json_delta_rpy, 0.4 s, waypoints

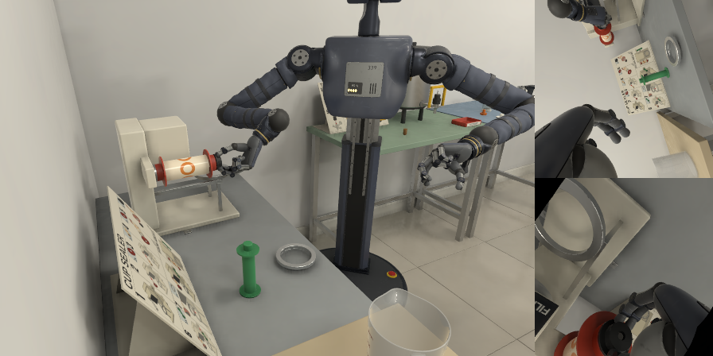R 487 -386 240, 68 -74 -1, 2 3 -100, 29, tips 14 25 124, 24 68 125, 6 69 125, -10 40 63, -21 39 57. L 498 240 246, 94 -3 -35, -2 99 -12, 58, tips 15 -10 124, 24 -83 125, 7 -83 125, -10 -40 66, -21 -39 59. Base. Camera 1432 78 634, -87 -29 -40, -31 95 -2

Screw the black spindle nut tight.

{"right": {"position": {"x": 0.1, "y": -0.7, "z": -0.5}, "rotation": {"roll": 30.2, "pitch": -29.3, "yaw": -8.3}, "grip": 0.14, "thumb": {"thumb_x": 2.8, "thumb_y": 19.0, "thumb_z": -5.0}, "index": {"index_x": -1.5, "index_y": -9.1, "index_z": -2.0}, "middle": {"middle_x": -0.1, "middle_y": -10.8, "middle_z": -3.0}, "ring": {"ring_x": 0.1, "ring_y": -0.1, "ring_z": -4.9}, "little": {"little_x": 0.4, "little_y": 0.3, "little_z": -3.7}}, "left": {"position": {"x": -0.1, "y": -0.1, "z": 0.1}, "thumb": {"thumb_x": -0.1, "thumb_y": -0.1, "thumb_z": 0.0}, "index": {"index_x": -0.1, "index_y": 0.1, "index_z": 0.0}, "middle": {"middle_x": 0.0, "middle_y": -0.2, "middle_z": 0.0}, "ring": {"ring_x": 0.0, "ring_y": 0.1, "ring_z": -0.4}, "little": {"little_x": -0.5, "little_y": 0.0, "little_z": 0.1}}, "base": {"forward": -0.1, "left": -0.1, "turn_left": 0.0}}
